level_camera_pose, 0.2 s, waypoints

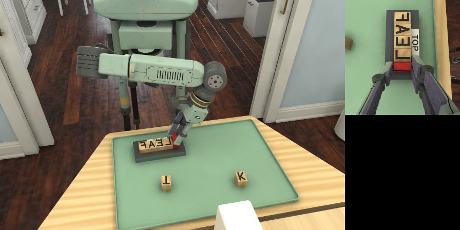R 14 684 692, -43 90 -8, -19 0 98, 34. Base. Camera 750, 0 65 76, 100 0 0
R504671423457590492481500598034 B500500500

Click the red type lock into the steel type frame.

R504672423457590492481500598000
